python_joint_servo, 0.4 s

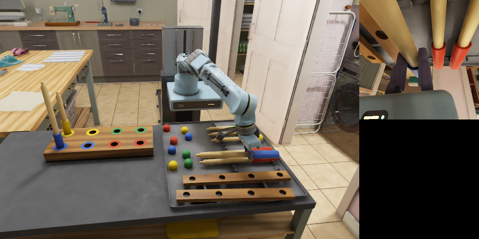R joints 6 69 41 45 -52 76 -93, 783 123 938, 13 19 -97, -99 -1 -14, 19. Torso joints 547. Base. Camera 1456 -220 1478, -86 11 -49, 12 99 1
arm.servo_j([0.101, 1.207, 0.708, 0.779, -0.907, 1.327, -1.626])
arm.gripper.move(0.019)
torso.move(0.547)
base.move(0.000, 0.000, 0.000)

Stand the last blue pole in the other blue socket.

arm.servo_j([0.182, 1.043, 0.586, 0.990, -0.989, 1.328, -1.630])
arm.gripper.move(0.000)
